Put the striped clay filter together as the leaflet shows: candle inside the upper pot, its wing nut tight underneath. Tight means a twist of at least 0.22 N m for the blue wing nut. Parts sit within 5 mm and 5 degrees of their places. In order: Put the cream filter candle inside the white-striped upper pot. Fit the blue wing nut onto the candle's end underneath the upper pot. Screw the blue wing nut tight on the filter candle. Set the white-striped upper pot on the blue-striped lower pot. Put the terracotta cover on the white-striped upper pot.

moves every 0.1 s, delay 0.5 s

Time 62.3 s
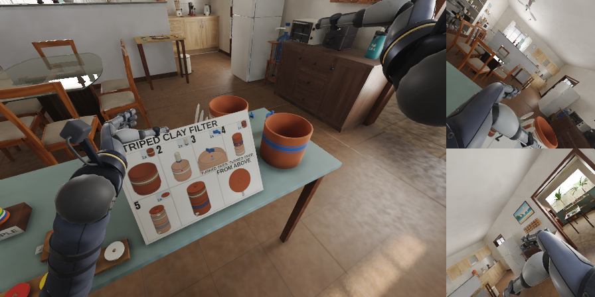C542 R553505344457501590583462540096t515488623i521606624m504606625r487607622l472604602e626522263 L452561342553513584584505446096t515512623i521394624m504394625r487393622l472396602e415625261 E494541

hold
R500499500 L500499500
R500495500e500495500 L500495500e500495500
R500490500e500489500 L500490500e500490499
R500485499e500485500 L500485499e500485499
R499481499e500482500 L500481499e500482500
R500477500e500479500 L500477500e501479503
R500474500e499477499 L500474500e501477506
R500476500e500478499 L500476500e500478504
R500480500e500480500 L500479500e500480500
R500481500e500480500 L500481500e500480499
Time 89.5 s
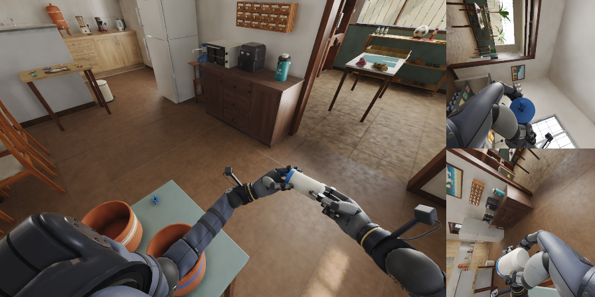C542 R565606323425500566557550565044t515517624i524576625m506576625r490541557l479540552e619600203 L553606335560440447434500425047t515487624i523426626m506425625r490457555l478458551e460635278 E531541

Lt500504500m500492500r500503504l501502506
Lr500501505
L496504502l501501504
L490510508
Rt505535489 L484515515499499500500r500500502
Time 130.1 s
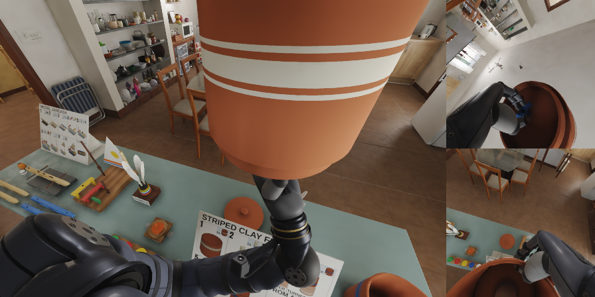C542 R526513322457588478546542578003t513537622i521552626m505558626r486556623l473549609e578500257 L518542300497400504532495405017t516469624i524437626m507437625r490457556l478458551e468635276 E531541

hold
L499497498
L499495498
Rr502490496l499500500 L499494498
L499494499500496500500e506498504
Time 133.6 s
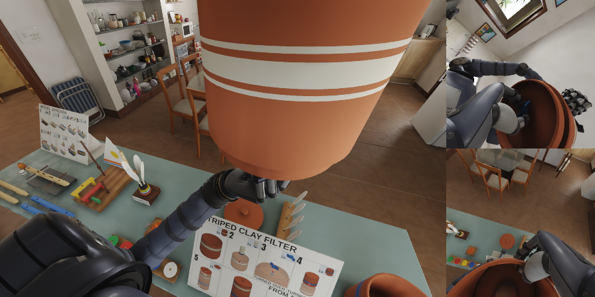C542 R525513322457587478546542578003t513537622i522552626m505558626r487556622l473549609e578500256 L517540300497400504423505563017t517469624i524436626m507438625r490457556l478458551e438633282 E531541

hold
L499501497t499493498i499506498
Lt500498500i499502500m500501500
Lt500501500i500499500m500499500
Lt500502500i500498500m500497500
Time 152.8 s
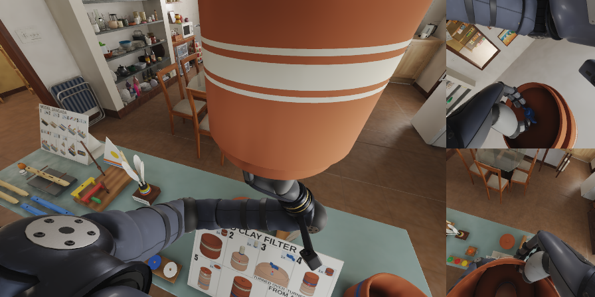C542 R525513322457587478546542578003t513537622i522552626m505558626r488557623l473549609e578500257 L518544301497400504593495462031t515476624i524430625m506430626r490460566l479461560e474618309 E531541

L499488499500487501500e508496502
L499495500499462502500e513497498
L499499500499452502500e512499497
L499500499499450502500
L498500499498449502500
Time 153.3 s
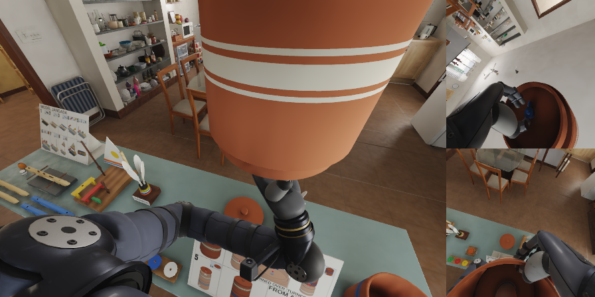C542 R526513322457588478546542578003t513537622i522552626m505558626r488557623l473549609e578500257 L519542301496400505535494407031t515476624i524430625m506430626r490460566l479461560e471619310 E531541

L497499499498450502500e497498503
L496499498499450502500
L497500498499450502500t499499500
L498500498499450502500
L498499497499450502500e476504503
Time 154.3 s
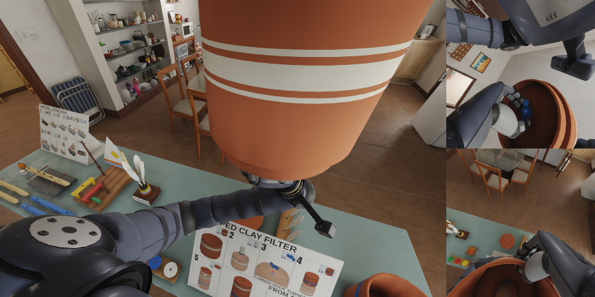C542 R525513322457587478546542578003t513537622i522552626m505558626r488557623l473549609e578500257 L517540301497400504588499547032t515477624i524430625m506430626r490460566l479461560e467619310 E531541

L500500496499451503500t498498500
L500500496499451502500
L500501496499455502500i500501499
L500508497500479501500e483506483
L500514498500507500500
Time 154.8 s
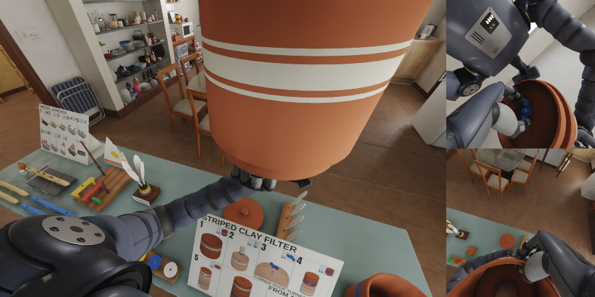C542 R526513322457587478546542578003t513537622i522552626m505558626r488557623l473549609e578500257 L517540300496400505522504597032t515477625i524430626m506430626r490460566l479461560e452623307 E531541

L500511500501531499500
L500504501501546498500t501500500i500499500
L501500501502552498500t501501500
L501499500502554497500
L500498499502554497500t501501500e539487520
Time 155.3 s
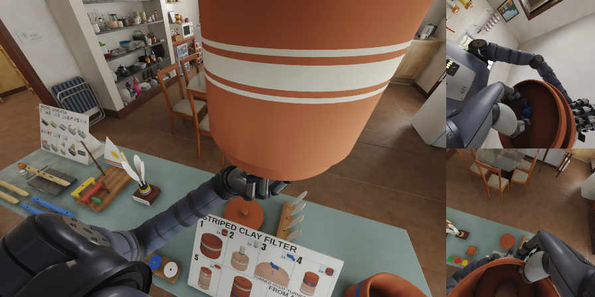C542 R525513322457588478546542578003t513537622i522552626m505558626r488557623l473549609e578500257 L517542299497400504450505586031t514476625i523431625m506430626r490460566l479461560e438628295 E531541

L500498499502553497500
L500499499501553497500
L501499499501553498500
L502499499502553497500e527493502
L502499499501553497500
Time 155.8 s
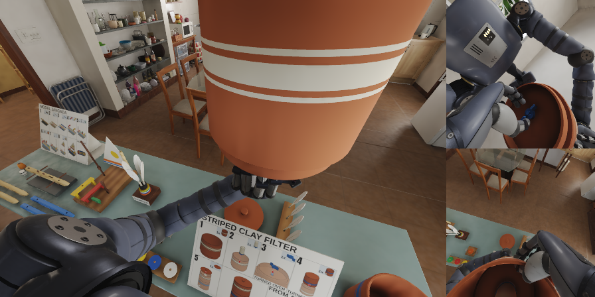C542 R526513322457588478546542578004t513537622i522552626m505558626r488557623l473549609e578500256 L517545300497400504535503594031t514476625i523430625m506430626r490460566l479461560e455622308 E531541

Rt508535482l501498499 L501499499501553498500
L501499498501553498500e510498499
L501499497501552497500
L501499497501552497500e499508491
L500499497502552498500
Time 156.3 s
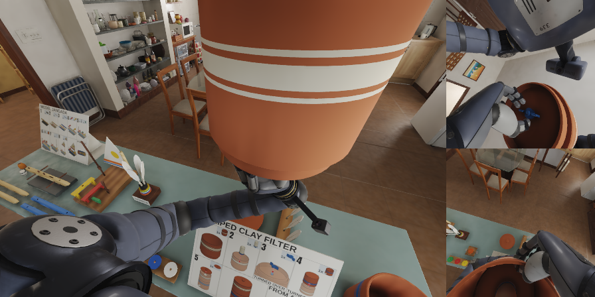C542 R525513322457588478546542578004t513537622i522552626m505558626r488557623l473549609e578500257 L517545301497400504598498521031t515476625i523430625m506430626r490460566l479461560e471618310 E531541

L500498497502550498500
L500491498501536498500
L499485499500516499500
L499489499500486501500
L499496500499460502500
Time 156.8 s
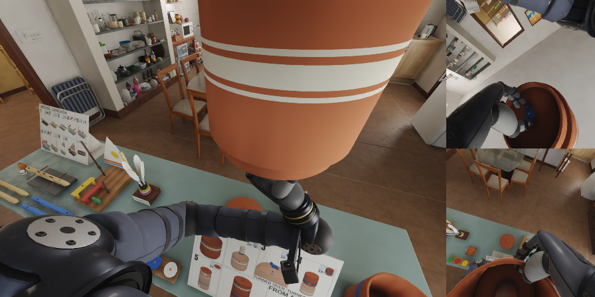C542 R526513322457587478546542578004t513537622i522552626m505558626r488557623l473549609e578500257 L518544301497400505570494429031t515476625i523430625m506430626r490460566l479461560e472620308 E531541

L499499500499449503500e512499497
L499499499498447503500
L497499499498447502500
L496500499499447502500e496498503
L497500498499447502500t499499499i501501500e489494511
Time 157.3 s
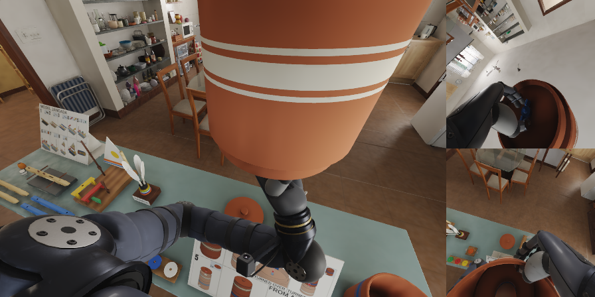C542 R525513322457588478546542578004t513537622i522552626m505558626r488557623l473549609e578500257 L518540301497400504551495414032t515476625i523430625m506430626r490460566l479461560e474619308 E531541

L497499498499451502500
L498499499500470501500t497498499
L500500499500489500500
hold
L500499497t495496500
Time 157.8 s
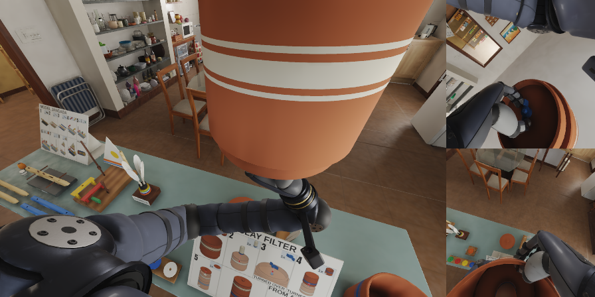C542 R525513322457587478546542578004t513537622i522552626m505558626r488557623l473549609e578500257 L517540301498400505599497487032t516477625i523430625m506430626r490460566l479461560e474619308 E531541

L499499497500498500500
L498499498500488501500t494496500e493499503
L498500498500476501500t494495499
L498500498499470501500t493495499
L498499498499471501500i501502500
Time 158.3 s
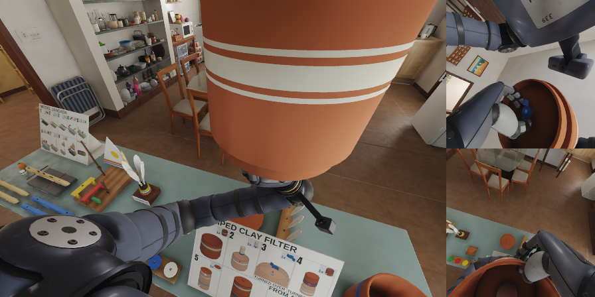C542 R525513322457587478546542578004t512537622i522552626m505558626r488557623l473550609e578500257 L517540301497400505594498534033t518478624i524430625m506430626r490460566l479461560e470618310 E531541

L499499498500482501500t492495498
Lt489494498
Lt488494498
Lt487493498
Lt486498498i502498500m500496500
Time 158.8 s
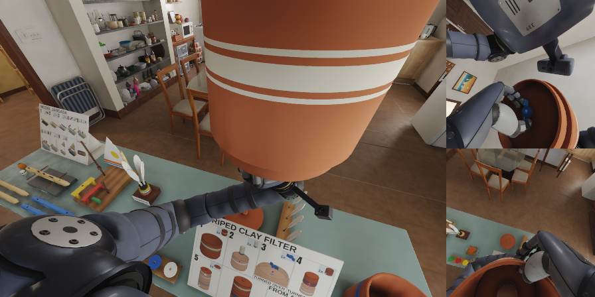C542 R525513322457587478545543578003t512536622i522551626m505558626r488557623l473550609e578500257 L517540301497400505577501564033t519478625i523429625m506430626r490460566l479461560e464620310 E531541

L499500499500502500500t485507498i502489500m500488500
L499500499500506499500t485509498i502487500
L499500498500508499500t485511498i503485500e504497503
L500501499500510500500t489510498i501493499
L500503499501511500500t496507499i499500500
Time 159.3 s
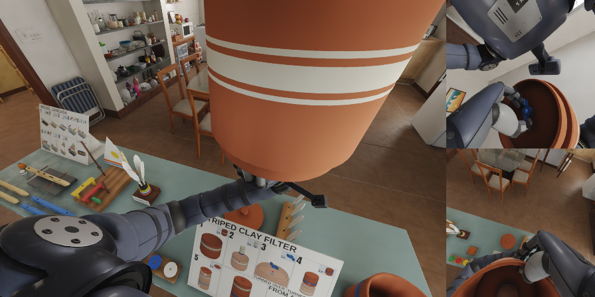C542 R525513322456587478545543578003t512536623i522551626m505558626r488558623l473550609e578500257 L517540301497400504571501571033t519478625i523429626m506430626r490460566l479461560e463620310 E531541

L500504498501511499500t508502502i498503500
L500507498500510500500t511499502
L500511498500511500500t510498502
L500518497500510499500
R501497497m500484492l500499500 L501525498500509499500t502499500
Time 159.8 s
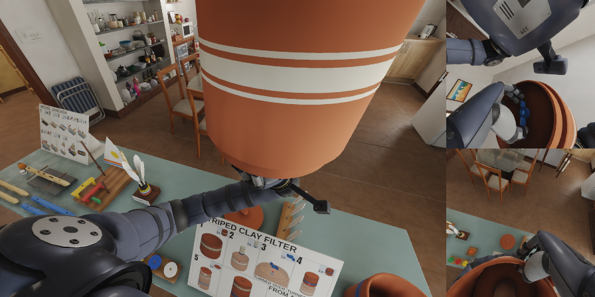C542 R526513322457587478546542578004t513537622i522552626m505559626r488557623l473549609e578500257 L517541301497400505580500559058t503489622i526414625m506418626r490460566l479461560e466619311 E531541

R508504495496499502500 L502527501499507502500
R516512493 L503525505497505505500
R525519491496498502500e528513494 L505517511495505508500
R530524489496497502500e532516492 L506508517493506510500
R532528487496497502500e535519490 L506502520492507512500
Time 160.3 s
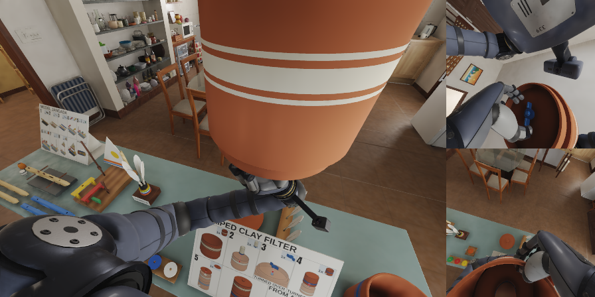C542 R526513322457588478546542578004t513537622i522553626m505559626r488557623l473549609e578500257 L517548301497400505591499542057t514489624i524417625m506418626r490460566l479461560e467621308 E531541

R531529487496497502500e533521489 L506500521491508513500
R530531487495497501500e531522488 L505496522490508514500m500498501
R528535486495496500500e528522488 L504493523490508514500m500498501
R528538485494495499500e526523487 L503492525490508513500
R528540484493495498500t509533482r500498499e523524487 L504490525491508512500
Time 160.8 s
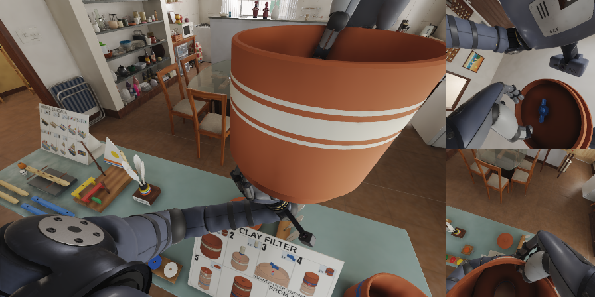C542 R536525318457588478543542580003t512537622i522552626m506558626r488557623l473549609e596507251 L520557308511401513594515531056t515489624i524417625m506419625r490460566l479461560e460623306 E531541

R529539484493495499500e521524487 L505489524491508512500t500495501i500497500e484491511
R531534486494495500500t503530484i494462481m499487494r500499500e520523486 L505492524491507512500t499497500i499491500
R533533487495495499500t498530483m499494497e518522484 L503495522491507512500t499499500i500485501
R533533486495495499500t494529484i495461480m499500501e517522482 L501497521490508513500i500481501
R533532486496495500500t491528484i496461480m499504503r500498499e516523480 L499498519490508513500t500501500i500478501
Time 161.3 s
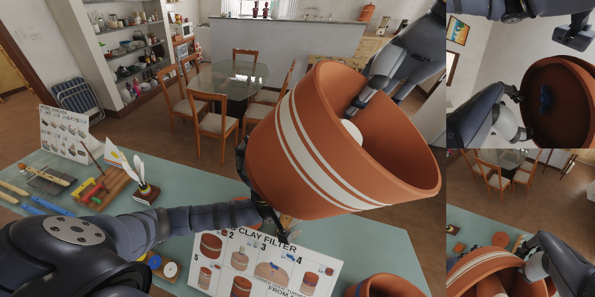C542 R554542313456588479539540583005t515540621i524560628m506559627r488550620l473548609e613520241 L524559321541413527589545511058t515492624i524422625m506417625r490460566l479461560e449622308 E531541

R533533485497495500500t488525486i496465483m500497498e514522480 L499498518491508513500i501476502
R530530486499495500500t487525486i498467484e512521480 L500501517491508513500i501500500
R530529487499495501500t486524487e511520479 L500503516490508513500t500495500i500507500
R530528488500496503500t493525485i500467485e510520477 L500506514490508513500i500508500
R531524488500496505500e509520476 L499507513491508514500
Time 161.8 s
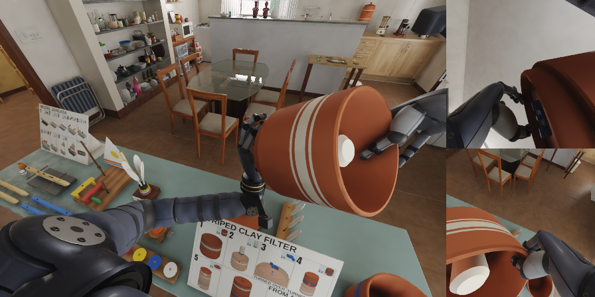C542 R571561306459587473534542584000t528543621i521558628m505547622r488549620l473548609e624533230 L528558333564431533575565488054t515488624i523421625m506417625r490460566l479461560e437617312 E531541

R531526488500496505500t495530482i498469486m501491495e507519478 L499508513491507514500
R531527489i498468485m501488494r500499500e506518477 L499508513490507514500
R531529489498498504500i498472487m501488495e504516481 L499510513490508514500
R529528490497498504500e503515483 L497511514491508514500
R528528489497497503500e501513489 L495511513491508513500
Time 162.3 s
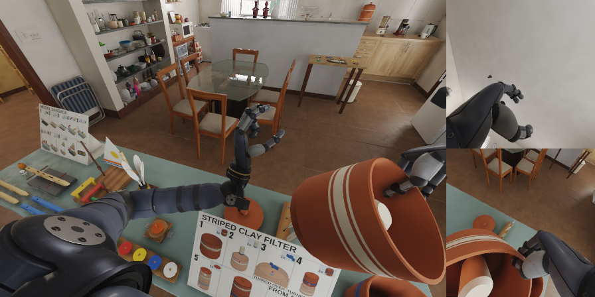C542 R588581300464588470530541586001t526541622i520559628m504554624r488548619l473548609e630544218 L530562343584456531553577465057t515488624i524417625m506417625r490460566l479461560e423609315 E531541

R528528489497497503500e501511490 L496511511490508513500
R527527489497498503500t501534481r501495498e501510494 L497513509490508514500
R525525490496498503500t500534481i497471486m502487494r501495498e500509497 L497513509491508514500
R520526491496498502500e500509500 L496516509491508514500
R515523494e500507503 L495517509491508514500
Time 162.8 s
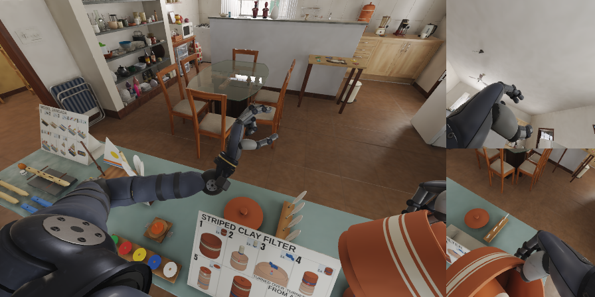C542 R605599294464589471524538589004t522537622i521556627m503556625r487552621l473548609e632553206 L530569351596485523525579445056t515488624i524417625m506417625r490460566l479461560e411598317 E531541

R508520496496499502500e500506506 L494518508491508514500
R503515498e500505509 L494518507490508514500
R500506499e500502509 L493520505490508513500
L493522504491508513500
L493523504491508514500
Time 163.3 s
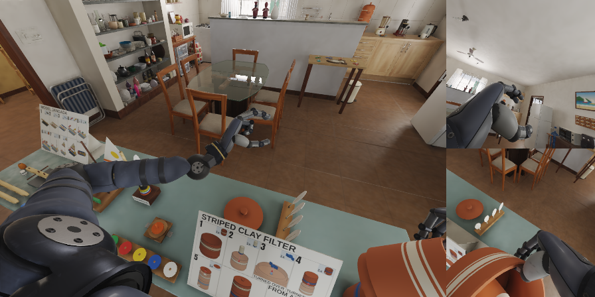C542 R618614290465589471520537591004t521537622i522556627m505556626r487553621l473548609e632558201 L529577356599511509498572430056t515488624i524417625m506417625r490460566l479461560e404588318 E531541

L493523503491508514500
R498495500494500504500 L492525502491508514500
R499495500493500504500 L492526502491508514500
R499495500 L492526502491508514500
L492527502490508514500
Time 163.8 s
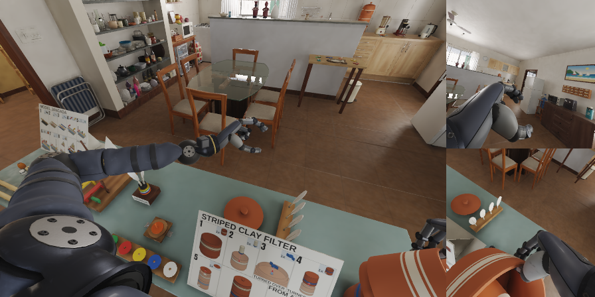C542 R621622288466589471519537591004t521537622i522556627m505557626r487553621l473548609e632559201 L527590359592538488468552421056t515488624i524417625m506417625r490460566l479461560e400579319 E531541

R498495499495500503500 L492532501490508514500
L493538501491508513500
R499495500495500503500 L495545501493507511500
L496551501495505508500
R499496500495500503500 L496554500497503505500
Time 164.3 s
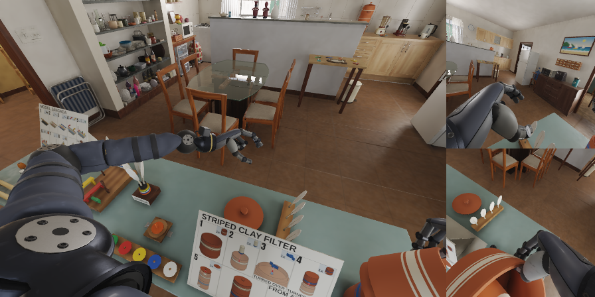C542 R621622288465588469519539590004t521537622i522556627m505557626r487553621l473548609e632559202 L523605359575556466445525420056t515488624i524417625m506417625r490460566l479461560e402577322 E531541

L497553499498502503500
L498552499
L498552499
Rt501535481m499486493 L499550499e517525491
L499546499
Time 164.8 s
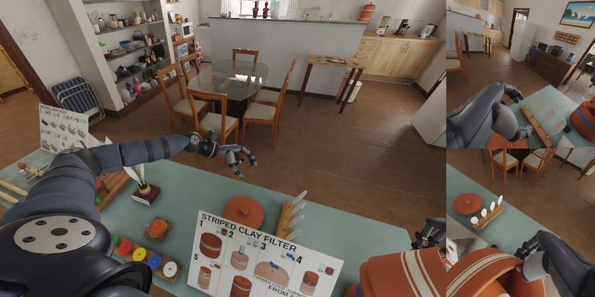C542 R621622288464588468518540590004t521537622i522556627m505557626r487553621l473548609e632559202 L520626359559563450433503426056t515488624i524417625m506417625r490460566l479461560e409583324 E531541

R499495499495500503500 L499542499
R499495499m502488494 L500537498
L501529498
L500522497
L500512498
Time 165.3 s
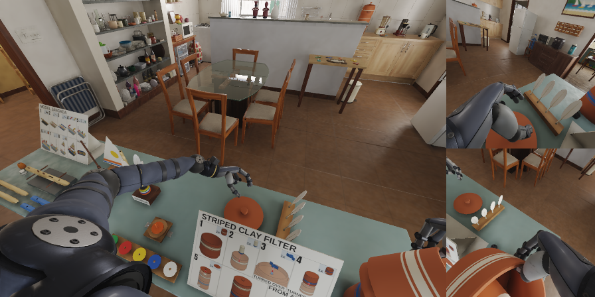C542 R621622288464588468518541590004t521537622i522556627m504556625r487553621l473548609e632560203 L520658359556564447431500427056t515488624i524417625m506417625r490460566l479461560e420602319 E531541

hold
hold
hold
hold
L498499500
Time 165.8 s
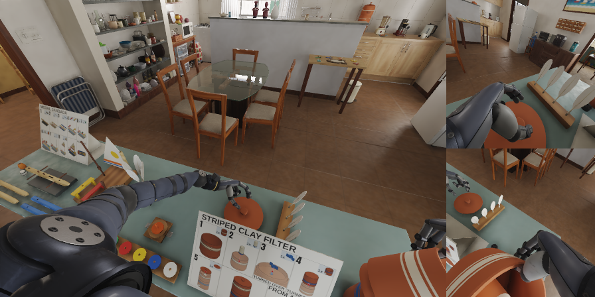C542 R621623288464587467518541589004t521537622i522556627m503556625r487553621l473548609e632560203 L521675358556564447432500427056t515488624i524417625m506417625r490460566l479461560e427610316 E531541

R498495499 L498499501
R497494499 L498499502
hold
hold
hold
Rt503535481m501487494 E498500
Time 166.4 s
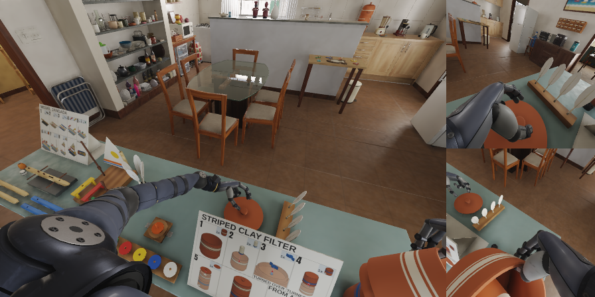C542 R621622288464587467518541589004t521537622i522556627m503556625r487553621l473548609e632560203 L521676359556564447432500427056t515488624i524417625m506417625r490460566l479461560e428611316 E531541

E483500
E454500
E420500
E392500
E379500
E384500
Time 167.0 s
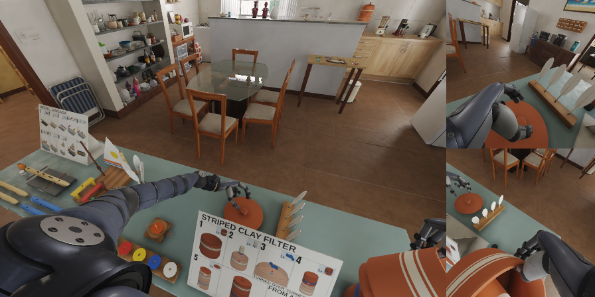C542 R620622289464587467517541590004t521537622i522556627m503556625r487553621l473548609e632560203 L520676359556564448432500427056t515488624i524417625m506417625r490460566l479461560e427610316 E531541

E406500
E441500
hold
hold
hold
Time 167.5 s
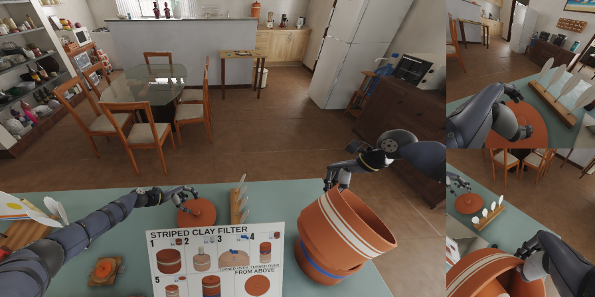C542 R578622338483587454474541587004t521537622i522556627m503556625r487553621l473548609e628560268 L456676354574564480474500403056t515488624i524417625m506417625r490460566l479461560e395610272 E503541

hold
hold
hold
R500495498497501498500
R501495496500501498500
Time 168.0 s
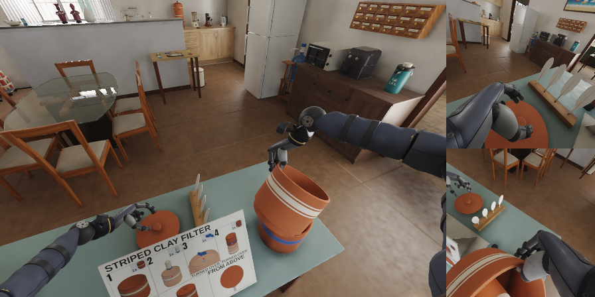C542 R546622355496587451451541577004t521537622i522556627m503556625r487553621l473548609e613560300 L424676338577564500500500400056t515488624i524417625m506417625r490460566l479461560e386610243 E488541

R502495496501500499500
R501496496500500499500
R501500497499500499500
R500504498
R499506498
R499506499
R500506499
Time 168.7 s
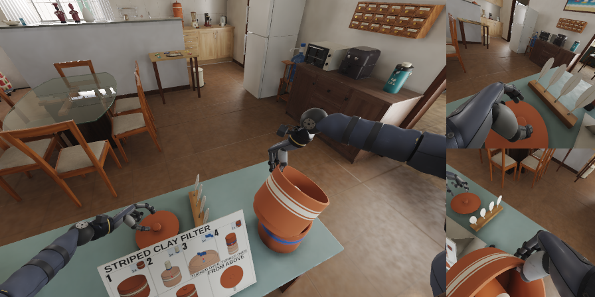C542 R546622354496590457452536580004t521537622i522556627m503556625r487553621l473548609e615559298 L424676338577564500500500400056t515488624i524417625m506417625r490460566l479461560e386610243 E488541

R500506498
R500508496
R501510495496499499500i497470485
hold
R501509494
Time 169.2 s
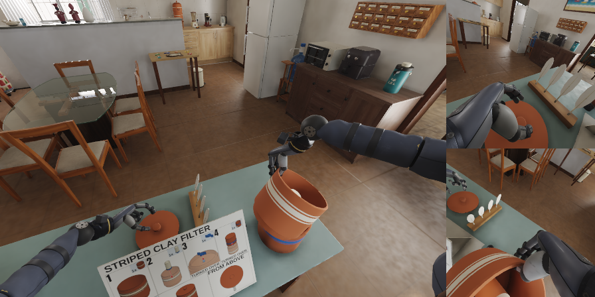C542 R546627354496591459452534581003t522538622i522556627m503556625r487552621l473548609e615561297 L424676338577564500500500400056t515488624i524417625m506417625r490460566l479461560e386610243 E488541

hold
Rt502535480i498472486
R501506494
R501500494
R501493494
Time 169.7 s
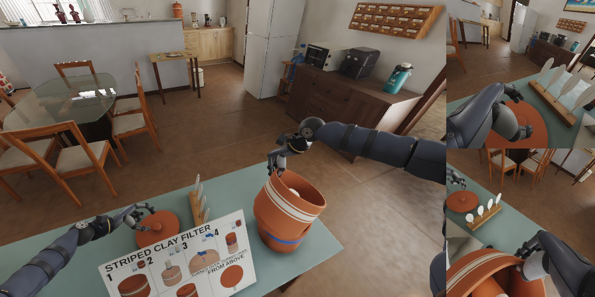C542 R546629355496591459451535580002t522538622i521555627m503555625r488551620l473548609e614562299 L424676338577564500500500400056t515488624i524417625m506417625r490460566l479461560e387611244 E488541

R501486495
R501480496
R500476498i497470485r500498500
R499476498 L499499498
R498477500
R499480500
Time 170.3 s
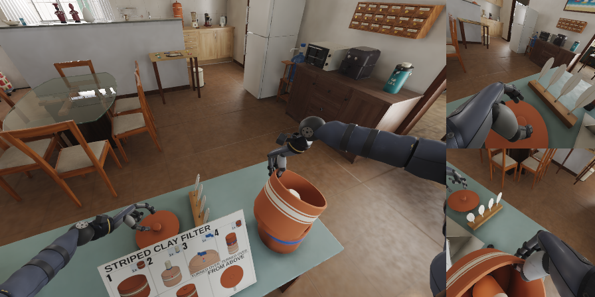C542 R547628354497590457451536579002t522538622i521556627m503555625r488550620l473548609e615561298 L424676338577564500500500400056t515488624i524417625m506417625r490460566l479461560e387610243 E488541

R499485500
hold
hold
hold
hold
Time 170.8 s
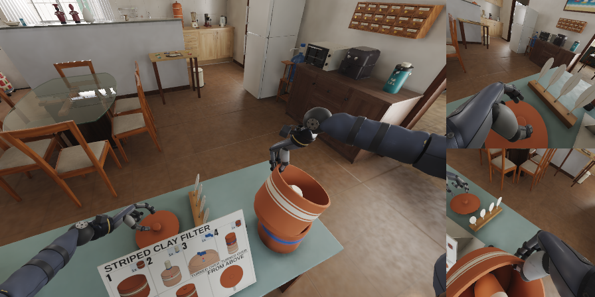C542 R547619354497591459451534580003t522538622i521556627m503556625r487551621l473548609e616559297 L424675338577564500500500400056t515488624i524417625m506417625r490460566l479461560e386610243 E488541

hold
hold
R499496499
hold
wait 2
R500496499497500496500t500534481r501497499
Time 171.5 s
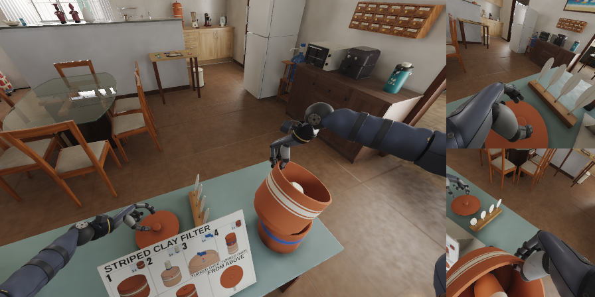C542 R547617354497591459451534580003t522538622i521556627m503556625r487551621l473548609e616558296 L424676338577564500500500400056t515488624i524417625m506417625r490460566l479461560e386610243 E488541

R501497500498500493500
R501497500499500491500
R501497501499500490500
R500498501499500490500
R500499500499500490500
R500499500499500490500
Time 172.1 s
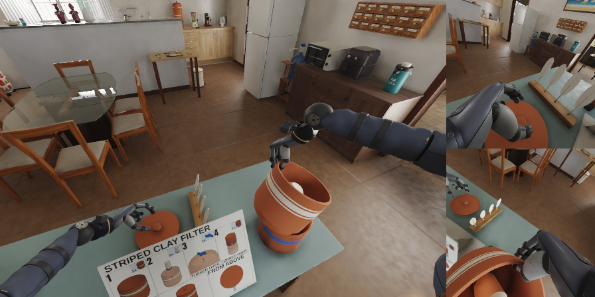C542 R547617354498592460452534581003t522538622i521556627m503556625r487550621l473548609e616558297 L424676338577564500500500400056t515488624i524417625m506417625r490460566l479461560e386610243 E488541

R500499500499500490500
R500500500499500490500e494497507
R500500500499500490500i497468484r500498499
R500500501499500490500e493495508
R499501501499500491500
